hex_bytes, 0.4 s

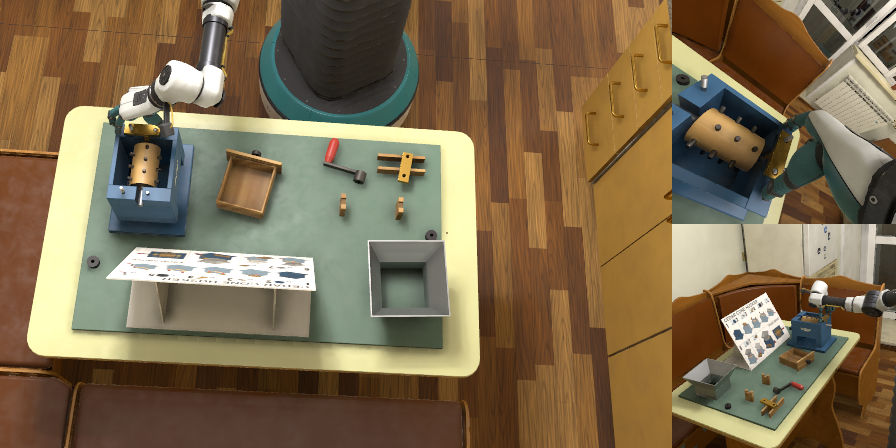R -315 1632 817, 0 100 -1, -100 0 4, 96, tips 14 -8 124, 24 102 125, 7 107 125, -10 41 62, -22 39 57. Base. Camera 1817, 7 94 34, 100 -8 0

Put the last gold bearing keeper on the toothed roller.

83B7AE66D7DE7F97A901E8008008008008008008017BC80080080081D8097F880D800800800
